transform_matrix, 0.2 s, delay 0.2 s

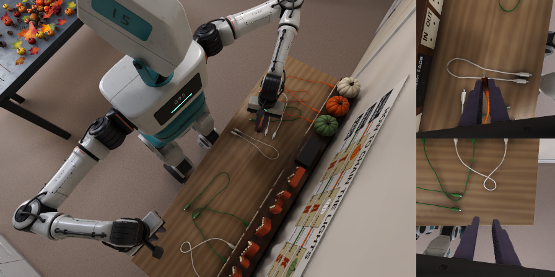R 368 -371 232, 6 0 -100, 0 -100 0, 26. L 359 200 126, 12 -23 -96, -89 -45 0, 12. Base. Camera 525 -169 1123, -28 18 -94, 72 69 -9
right matrix: 0.998 -0.002 0.064 0.368 -0.002 -1.000 0.002 -0.371 0.064 -0.002 -0.998 0.232; gripper: 0.026
left matrix: 0.432 -0.894 0.122 0.359 -0.863 -0.449 -0.233 0.200 0.263 -0.005 -0.965 0.126; gripper: 0.012
base: 0.000 0.000 0.000

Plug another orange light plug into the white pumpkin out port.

right matrix: 0.998 -0.002 0.064 0.368 -0.002 -1.000 0.001 -0.371 0.064 -0.001 -0.998 0.232
left matrix: 0.670 -0.720 0.180 0.351 -0.694 -0.694 -0.190 0.289 0.261 0.002 -0.965 0.202; gripper: 0.000
